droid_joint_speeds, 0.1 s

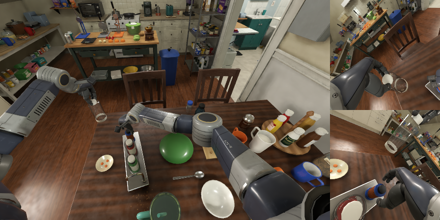R joints -14 70 -87 39 69 -39 9, 579 186 155, 0 0 -100, 66 75 0, 56, tips 15 11 125, 24 82 126, 6 83 126, -10 40 66, -22 39 60. L joints 49 76 -68 70 57 -70 19, 646 341 335, 0 0 -100, -100 -5 0, 24, tips 14 -26 124, 22 -65 126, 6 -65 125, -10 -43 56, -22 -42 51. Torso joints 665. Base. Camera 116 -3 778, 70 -5 -71, -7 -100 0

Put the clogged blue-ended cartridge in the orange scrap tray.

[-0.08, -0.14, 0.05, -0.20, 0.01, 0.14, -0.13, 0.42, 0.000, 0.000, 0.000, 0.000, 0.000, 0.000, 0.000, 0.000, 0.000, 0.000, 0.000, 0.000, 0.000, 0.000, 0.000, 0.00, 0.00, 0.00, 0.01, 0.00, 0.00, 0.01, 0.91, 0.000, 0.000, 0.000, 0.000, 0.000, 0.000, 0.000, 0.000, 0.000, 0.000, 0.000, 0.000, 0.000, 0.000, 0.000, 0.001, 0.000, 0.000, 0.00]
